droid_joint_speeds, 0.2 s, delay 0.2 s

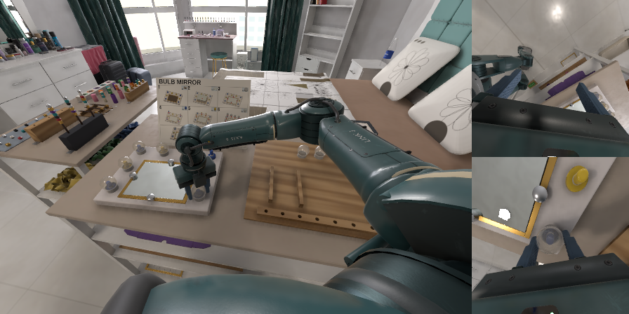R joints 81 27 -97 92 -98 77 62, 471 -83 860, 2 4 -100, 6 -100 -4, 47. L joints 132 80 -108 128 111 -104 144, 309 322 1086, 1 0 -100, 100 7 1, 110. Torso joints 393. Base. Head -26 42. Camera 101 -37 1328, 67 -33 -67, -44 -90 0

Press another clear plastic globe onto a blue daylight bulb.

[0.09, 0.03, 0.06, 0.10, 0.05, 0.10, 0.06, 0.42, 0.03, 0.05, 0.02, 0.05, 0.01, -0.03, 0.02, 0.00, 0.001, 0.000, 0.000, 0.00, 0.00, 0.00]
